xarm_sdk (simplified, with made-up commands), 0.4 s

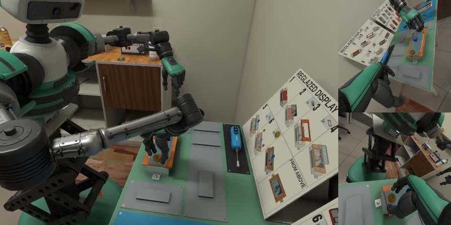R 489 -159 66, 0 -1 -100, -73 68 0, 38, tips 15 20 124, 24 73 125, 6 73 125, -10 40 66, -21 39 59. L 482 186 121, 0 0 -100, -70 71 0, 43, tips 15 -7 125, 15 -86 126, 6 -44 74, -10 -40 66, -21 -39 60. Base. Camera 595 -656 513, -12 85 -51, 99 15 1
right.set_servo_cartesian([488.9, -158.9, 66.2, -179.7, -0.1, -133.1])
right.set_gripper_position(335)
right.move_thumb(14.8, 20.1, 124.1)
right.move_index(23.7, 72.8, 125.4)
right.move_middle(6.1, 73.2, 124.8)
right.move_ring(-9.9, 40.3, 66.2)
right.move_little(-21.4, 39.2, 59.4)
left.set_servo_cartesian([482.4, 185.8, 121.4, -180.0, 0.3, -135.2])
left.set_gripper_position(378)
left.move_thumb(15.4, -7.1, 124.6)
left.move_index(14.9, -85.9, 125.8)
left.move_middle(6.2, -43.7, 74.2)
left.move_ring(-9.6, -40.2, 65.9)
left.move_little(-21.3, -39.1, 59.6)
base.move(0.0, 0.0, 0.0)

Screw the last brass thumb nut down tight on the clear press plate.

right.set_servo_cartesian([489.3, -160.5, 59.3, -179.8, -0.2, -132.6])
right.set_gripper_position(221)
right.move_thumb(14.9, 25.5, 124.1)
right.move_index(23.7, 64.1, 125.4)
right.move_middle(6.1, 66.2, 124.8)
right.move_ring(-9.9, 40.3, 66.3)
right.move_little(-21.1, 39.2, 59.0)
left.set_servo_cartesian([482.5, 185.8, 121.3, -180.0, 0.2, -135.2])
left.set_gripper_position(374)
left.move_thumb(15.4, -6.9, 124.6)
left.move_index(14.7, -85.7, 125.8)
left.move_middle(6.2, -43.7, 74.3)
left.move_ring(-9.7, -40.1, 65.1)
left.move_little(-21.1, -39.4, 59.2)
base.move(0.1, 0.0, 0.0)
